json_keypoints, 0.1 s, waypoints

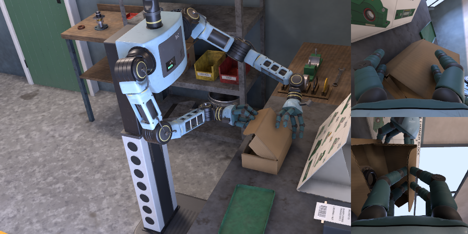R 430 52 154, 100 -2 8, -8 0 100, 0, tips 18 -6 131, 19 7 129, -19 7 130, -19 -6 130. L 573 75 101, 8 -84 -53, -45 -51 73, 100, tips 18 58 131, 19 -58 131, -19 -61 131, -19 58 131. Base. Camera 908 -1330 1160, -44 71 -55, 88 45 -13
{"right": {"points": [310.8, 54.7, 143.8, 431.2, 52.1, 143.5, 429.6, 52.2, 163.5], "thumb": [18.3, -5.7, 130.8], "index": [18.6, 6.9, 129.0], "middle": [-18.6, 7.0, 129.6], "ring": [-18.6, -6.0, 130.5]}, "left": {"points": [562.7, 175.9, 165.0, 545.7, 44.2, 145.5, 600.0, 105.1, 57.3], "thumb": [18.5, 58.4, 131.0], "index": [18.6, -58.0, 131.1], "middle": [-18.6, -60.8, 130.7], "ring": [-18.6, 57.6, 131.2]}, "base": [0.0, 0.0, 0.000]}

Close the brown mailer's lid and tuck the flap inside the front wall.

{"right": {"points": [316.6, 54.2, 137.5, 437.0, 51.7, 136.2, 435.5, 51.7, 156.1], "thumb": [18.3, 12.9, 120.4], "index": [18.6, -19.1, 113.0], "middle": [-18.6, -20.0, 112.5], "ring": [-18.6, 21.0, 112.5]}, "left": {"points": [561.7, 175.3, 164.0, 544.4, 43.7, 144.2, 599.0, 104.4, 56.3], "thumb": [18.5, 58.3, 131.6], "index": [18.6, -58.0, 130.8], "middle": [-18.6, -54.5, 132.4]}, "base": [0.1, -0.1, 0.000]}
